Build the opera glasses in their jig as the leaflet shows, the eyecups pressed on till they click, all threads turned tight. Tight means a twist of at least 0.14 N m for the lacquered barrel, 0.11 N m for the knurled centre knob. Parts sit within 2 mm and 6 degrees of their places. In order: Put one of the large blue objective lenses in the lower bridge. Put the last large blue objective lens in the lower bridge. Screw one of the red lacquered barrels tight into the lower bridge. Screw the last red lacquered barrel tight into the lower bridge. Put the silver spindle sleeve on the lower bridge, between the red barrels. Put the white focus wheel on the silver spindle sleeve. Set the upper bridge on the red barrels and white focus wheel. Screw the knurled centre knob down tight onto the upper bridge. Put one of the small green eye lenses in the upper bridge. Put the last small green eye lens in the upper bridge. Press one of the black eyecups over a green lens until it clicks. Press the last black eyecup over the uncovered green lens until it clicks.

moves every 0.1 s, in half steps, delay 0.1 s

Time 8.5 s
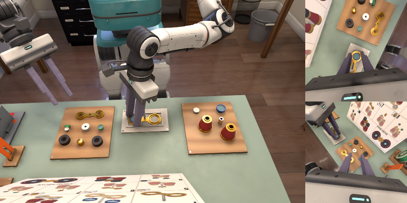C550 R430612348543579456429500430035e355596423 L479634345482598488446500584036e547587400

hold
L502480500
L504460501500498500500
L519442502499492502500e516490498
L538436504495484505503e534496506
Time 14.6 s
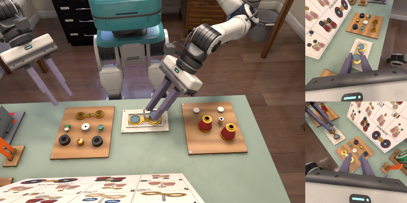C550 R430612348543579456429500430035e355596423 L494628346445578469451500587029e576595424

hold
L502512500
L500522500
L500522500
L500514500
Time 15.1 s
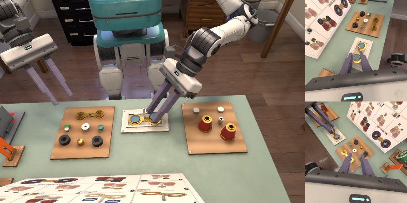C550 R430612348543579456429500430035e355596423 L494631346445578469451500587029e575595425

L500510500
L500504500500500500508
hold
hold
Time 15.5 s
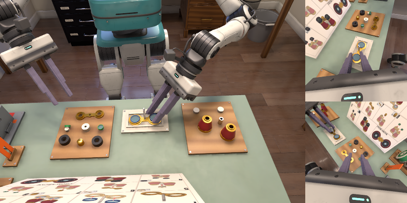C550 R430612348543579456429500430035e355596423 L494633346445578469451500587029e575596425

hold
hold
hold
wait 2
L500484500
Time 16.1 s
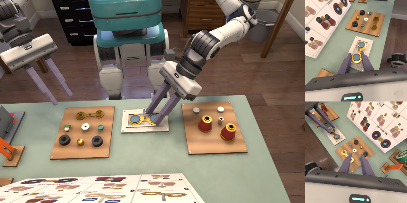C550 R430612348543579456429500430035e355596423 L494633346445578469451500587037e575596425

L502466500
L510444498503496495500
L521428495506490490489
L545432492512482483500
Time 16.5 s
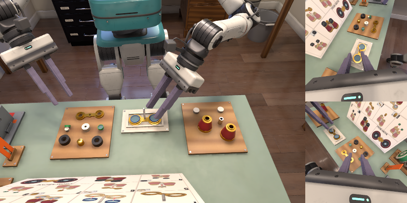C550 R430612348543579456429500430035e355596423 L496624345448580469449500586037e576593423

L567448489518474473500
L583470487523466468500
L593490485529462467500
L597500484534460468500
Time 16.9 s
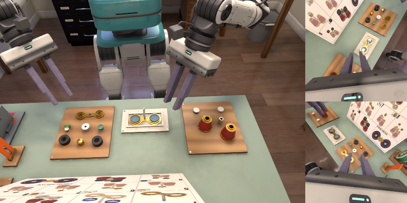C550 R430612348543579456429500430035e355596423 L511614343472592473431500572026e576583414

L595504484534462472500
L585504486533466476500e486444464
L570506490528472481500e491440469
L544510494516482488500e496460482
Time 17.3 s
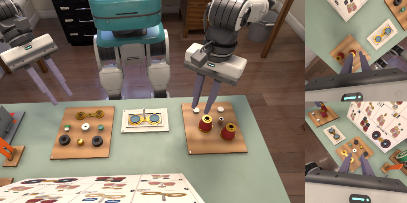C550 R430612348543579456429500430035e355596423 L531615340496600494414499551026e573572405

L520516497507492494500e499484494
L508512498e501490498
Le504490499
hold
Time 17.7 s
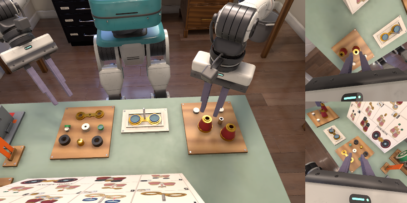C550 R430612348543579456429500430035e355596423 L536617339500600500411500545026e572566403

L500500500500500500500
hold
hold
hold
L500512500
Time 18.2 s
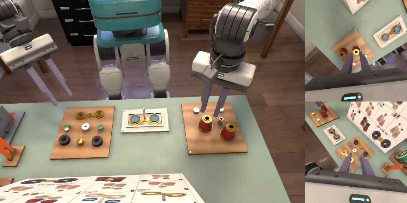C550 R430612348543579456429500430035e355596423 L536617339500600500411500545026e573565403

L500524500
L500530500
L500530500
L500526500
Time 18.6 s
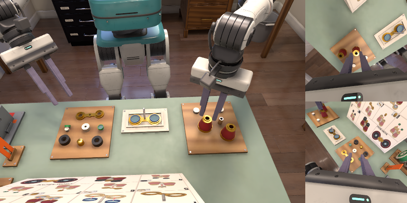C550 R430612348543579456429500430035e355596423 L536622339500600500411500545026e572567403

L500518500
L500510500
hold
hold
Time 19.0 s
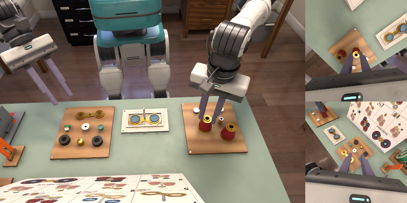C550 R430612348543579456429500430035e355596423 L536626339500600500411500545026e572568404

L500500500500500500474
hold
hold
hold
hold
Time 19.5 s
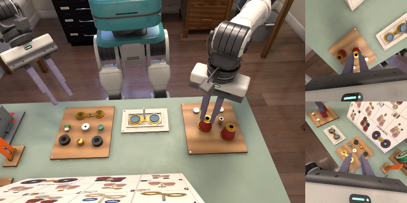C550 R430612348543579456429500430035e355596423 L536626339500600500411500545017e572569404

hold
L500482500
L500460500
L500434500
L498416500e504446489
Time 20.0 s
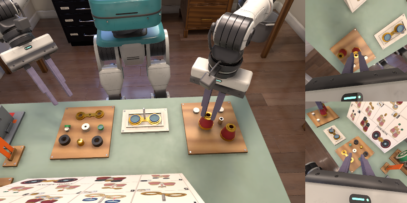C550 R430612348543579456429500430035e355596423 L536620339500600500411500545017e573567403

L492420502500492500500e503432487
L482436502500482500500e500436490
L462462505500468500500e489458488
L444484507500452500500
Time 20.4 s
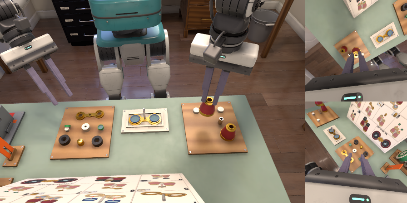C550 R430612348543579456429500430035e355596423 L533604339500600499407500536017e573554401

L432496509500442500500
L428500510500436500500e466494479
L426500509500434500500e467482481
L424500509500434502500
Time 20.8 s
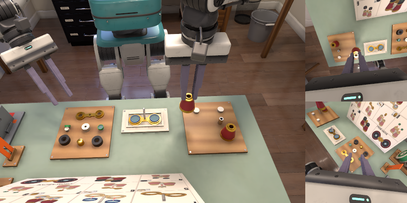C550 R430612348543579456429500430035e355596423 L518603342501600500400501492017e567552397

L425500511500432502500
L427500511500432502500
L426500509500434500500
L426500509500434500500
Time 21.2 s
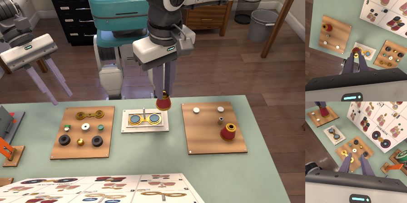C550 R430612348543579456429500430035e355596423 L501603344500600500417500444017e558550393

L427500511498434500500
L430502510498436500500
L442514507500446500500
L456528504500460500500
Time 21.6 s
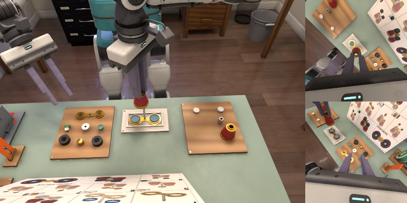C550 R430612348543579456429500430035e355596423 L485604346500600500453500412017e547550389

L474552504500478502500
L490568502500492502500
L500560500
L502542500
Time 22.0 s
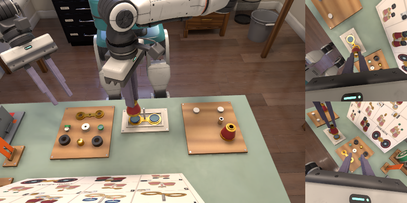C550 R430612348543579456429500430035e355596423 L481616346500600500466500406017e542556389

L502522500
L500506500
hold
hold
L500500500
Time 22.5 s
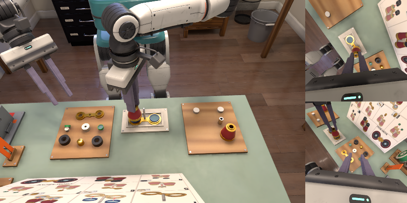C550 R430612348543579456429500430035e355596423 L481620346500600500466500406017e542559389

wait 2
L498512500
L498522500
L500524502
L500518500
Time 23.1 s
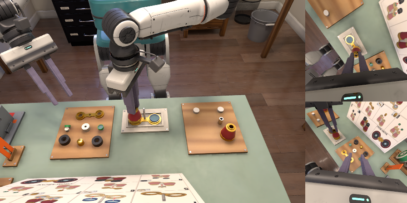C550 R430612348543579456429500430035e355596423 L481623347500600500466500406017e542560389

L500510500
L500504500500506498500
L500504500500542498500
L500504500500582500500
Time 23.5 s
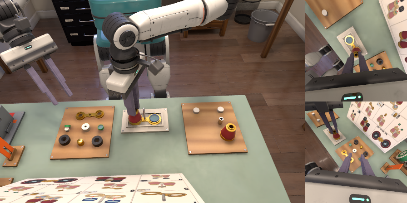C550 R430612348543579456429500430035e355596423 L481624347500600500465500406017e542561389

L502504500500600500500
L502504500500604500500
L502504500500606500500
L502504500500604502500
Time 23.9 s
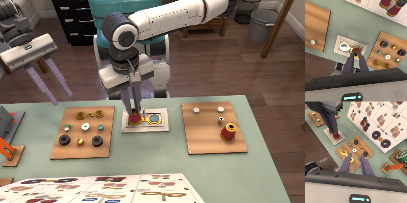C550 R430612348543579456429500430035e355596423 L481624347501600500409501459017e542559389

L502502500500604502500
L502502500500604500500
L500502500500604500500
L502502500500604500500
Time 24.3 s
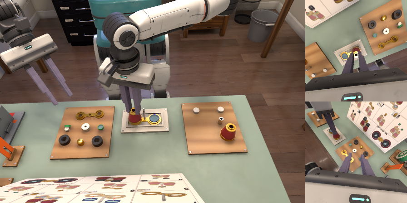C550 R430612348543579456429500430035e355596423 L481625347500600500407500536017e543558389

L502502500500604500500
L502502500500602500500
L500502500500602500500
L500502500500604498500
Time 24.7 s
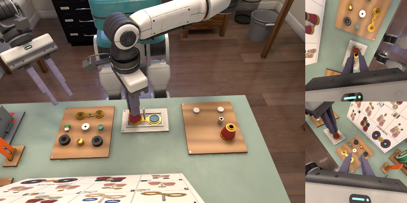C550 R430612348543579456429500430035e355596423 L481625347500600500460500592017e543556389

L500502498500604498500
L500502498502604500500
L500502498502602500500
L500502500500602500500
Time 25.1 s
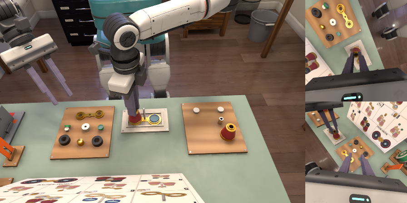C550 R430612348543579456429500430035e355596423 L481625346500600500537500593017e543555389

L500502500500604500500
L500502500500604500500
L500502500500602498500
L500502500500602498500
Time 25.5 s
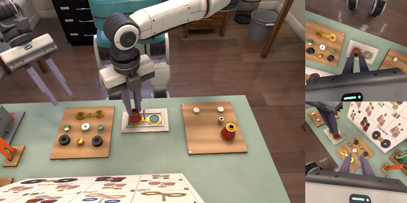C550 R430612348543579456429500430035e355596423 L481625347500600500588500548017e543554389

L500502500500604500500
L500502500500604500500
L500502500500602498500
L500502498500596498500
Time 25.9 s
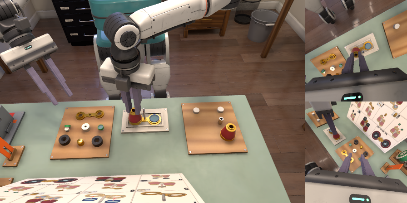C550 R430612348543579456429500430035e355596423 L481625347500600500596500472017e543554389

L500502498500560498500
L502502500500520500500
hold
hold
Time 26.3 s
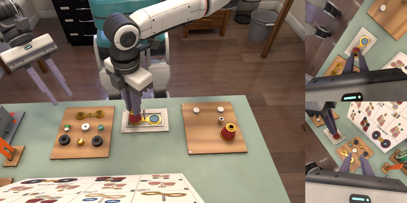C550 R430612348543579456429500430035e355596423 L481625347500600500573500432017e543553389

L500502498500500498510
L500502498500500498508
hold
hold
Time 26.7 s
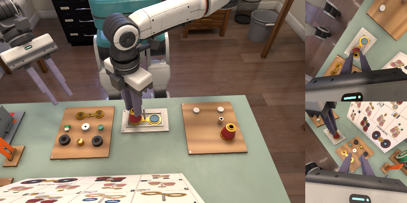C550 R430612348543579456429500430035e355596423 L481625346500600500573500432027e543553388

L500500500500492500500
L500500500500452500500
L500498500500412500500
L498498500498394500500
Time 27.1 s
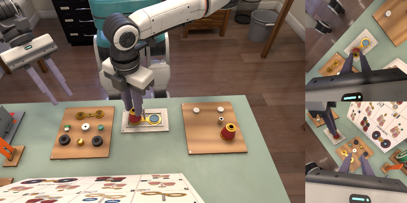C550 R430612348543579456429500430035e355596423 L481625346500600500588500452025e543553388

L498500500498390500500
L500500500500390500500
L500500500500392500500
L500500500500392500500
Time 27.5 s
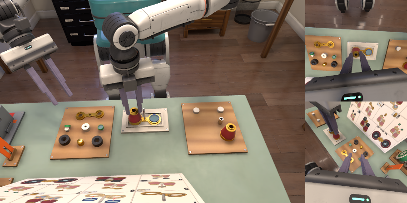C550 R430612348543579456429500430035e355596423 L481625346501600500595500532025e543554389

L500500500500390500500
L500500500500390500500
L500500500498392500500
L500500500498392500500
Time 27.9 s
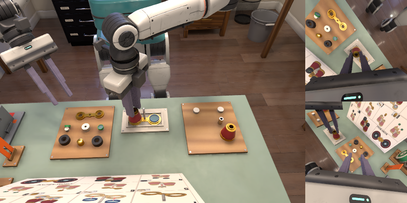C550 R430612348543579456429500430035e355596423 L481625347501600500540500592025e542554388

L500500500500390500500
L500500500500390500500e500512502
L500500500498392500500
L502500500498392500500
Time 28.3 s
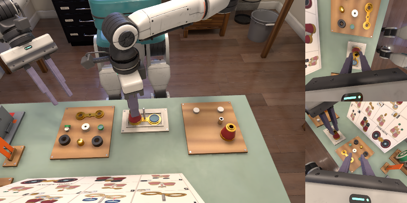C550 R430612348543579456429500430035e355596423 L481625347501600500459500591025e542556389

L500500500500390500500
L500500500500390500500
L500500500498392500500
L500500500498392500500
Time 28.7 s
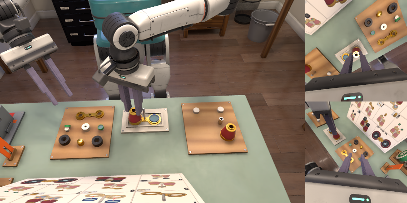C550 R430612348543579456429500430035e355596423 L481624346501600500408500540025e542557389

L500500500500390500500
L500500500500390500500
L500500500500392500500
L500500500500392500500
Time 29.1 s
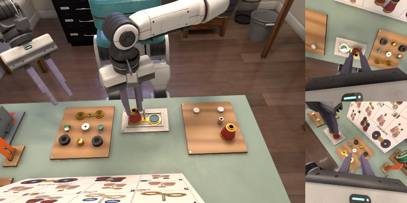C550 R430612348543579456429500430035e355596423 L481624346500600500413500450025e542559389

L500500500500392500500
L500502500500390500500
L500502500500396500500
L500502500500422500500
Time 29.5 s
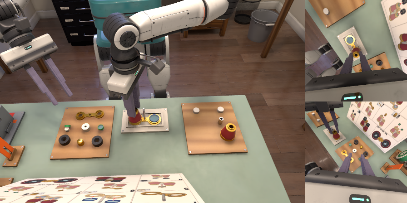C550 R430612348543579456429500430035e355596423 L481625346500600500478500402025e542560389

L500500500500450500474
L500500500500476498500
hold
L500500500500500500500
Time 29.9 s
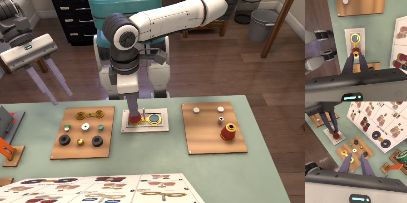C550 R430612348543579456429500430035e355596423 L481625346501600500511500401018e542561389

L500500500500508500500
L500500500500544500500
L500500500500584500500
L500500500500600500500
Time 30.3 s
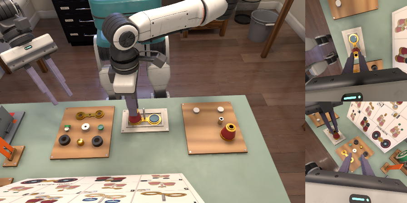C550 R430612348543579456429500430035e355596423 L481625346501600500496500400017e542561389

L500500500500604500500
L500500500500604500500
L500500500500604500500
L500500498502604500500
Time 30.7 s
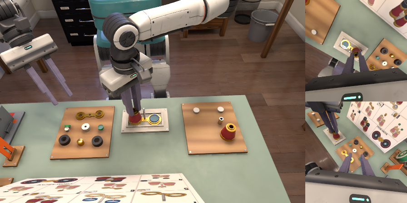C550 R430612348543579456429500430035e355596423 L481625347500600500421500439017e542559389

L500500500502604500500
L500500500500604500500
L500502500500604500500
L500500500500604500500
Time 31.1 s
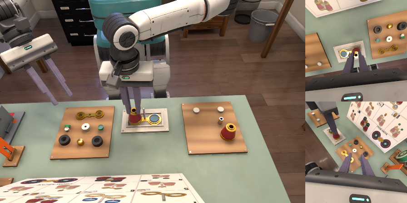C550 R430612348543579456429500430035e355596423 L481625346500600500401500514017e542558389

L502500500500604500500
L502500500500604500500
L500500500500604498500
L500500500500604498500
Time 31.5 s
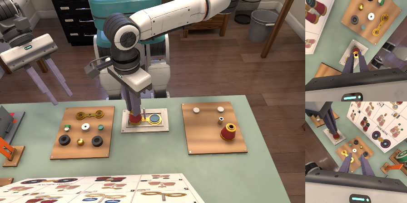C550 R430612348543579456429500430035e355596423 L481625347500600500441500580017e543556389

L500500498500604500500
L500500498502604500500
L500500500500604500500
L500500500500604500500
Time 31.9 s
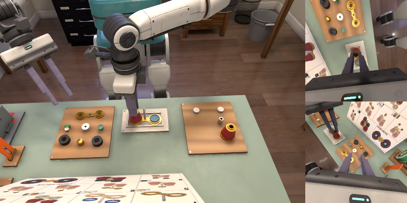C550 R430612348543579456429500430035e355596423 L481625346500600500516500599017e542555389

L500500500500604500500
L500500500500604498500
L500500500500604498500
L500500500500604500500
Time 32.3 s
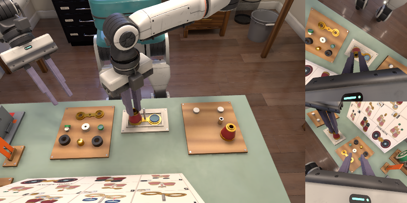C550 R430612348543579456429500430035e355596423 L481625346500600500582500558017e543554389

L500500500502604500500
L500500500502604500500
L500500500500604500500
L500502500500604500500
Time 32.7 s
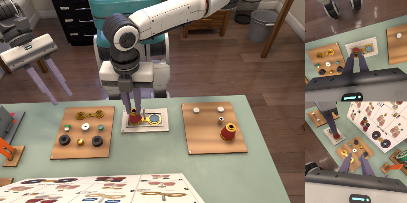C550 R430612348543579456429500430035e355596423 L481625346500600500598500482017e543554388

L500500500500598500500
L500500500500560500500
L500500500500520500500
hold
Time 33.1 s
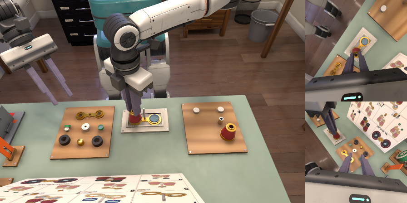C550 R430612348543579456429500430035e355596423 L481625347500600500574500432017e543553389

hold
L500500498500500498510
L500500498500500498508
hold
hold
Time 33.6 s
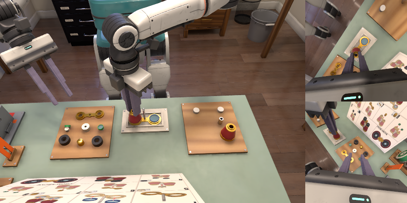C550 R430612348543579456429500430035e355596423 L481625346501600500573499432019e542553388

L500500500500492500500
L500500502500454500500
L500498502500414500500
L500498500498394500500
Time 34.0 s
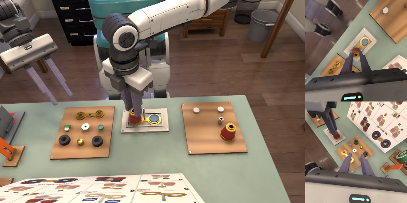C550 R430612348543579456429500430035e355596423 L481625346501600500578499438025e542553388

L500500500498390500500
L500500500500392502500
L500500500500392502500
L500500500500390500500
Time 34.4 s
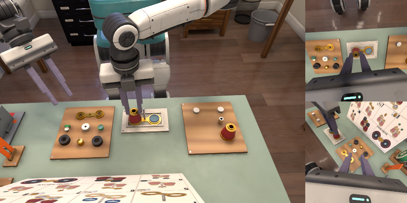C550 R430612348543579456429500430035e355596423 L481625346500600500598500522025e543554389

L500500500500390500500
L500500500500392500500
L500500500500392500500
L500500500500390500500
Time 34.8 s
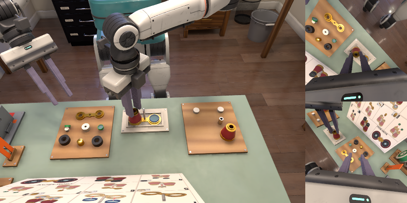C550 R430612348543579456429500430035e355596423 L481625346500600500558500582025e543554389

L500502500498390500500e502512501
L500502500498392500500
L500500500500392500500
L500498500500390500500
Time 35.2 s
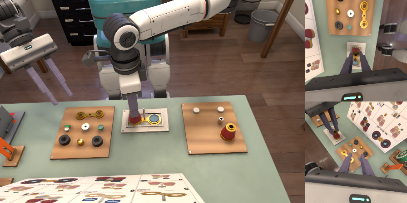C550 R430612348543579456429500430035e355596423 L481625346500600500469500595025e543556389

L498500500500390500500
L500500500500392500500
L500500500500392500500
L500500500500390500500
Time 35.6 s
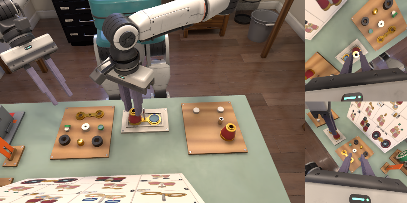C550 R430612348543579456429500430035e355596423 L481625346500600500409500541025e542557389

L500500500500390500500
L500500500498392499500
L500500500498392499500
L500500500500392500500
